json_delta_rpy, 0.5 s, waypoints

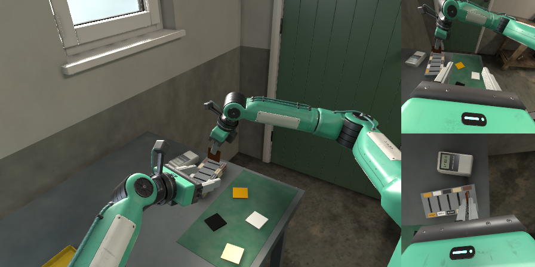R 661 -517 89, 38 -1 -93, -3 -100 0, 4. L 545 -230 223, -23 -90 -36, -97 25 0, 72. Camera 258 248 685, 44 -73 -52, -87 -48 -5

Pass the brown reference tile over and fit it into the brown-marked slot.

{"right": {"position": {"x": 1.8, "y": 0.4, "z": -6.9}, "rotation": {"roll": 0.0, "pitch": 0.5, "yaw": 0.0}, "grip": 0.00}, "left": {"position": {"x": 0.2, "y": 0.1, "z": -0.1}}}
